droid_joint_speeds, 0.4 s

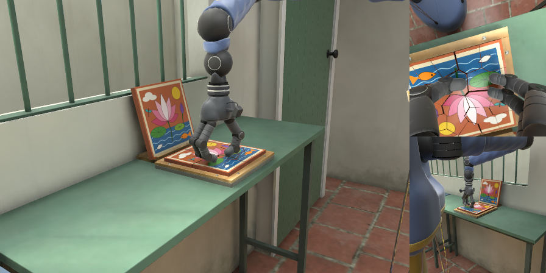R joints 96 49 -113 118 -69 -5 126, 639 -253 838, 1 5 -100, 85 53 3, 42, tips 0 -33 159, 15 31 161, -15 31 160. Torso joints 706. Base. Camera 753 712 1189, -7 -96 -28, -100 8 -2

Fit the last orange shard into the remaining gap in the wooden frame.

[0.18, 0.00, 0.03, 0.18, -0.18, 0.10, 0.19, 0.54, 0.000, -0.028, 0.042, 0.000, 0.028, 0.040, 0.000, 0.030, 0.041, 0.005, 0.000, 0.000, 0.000]
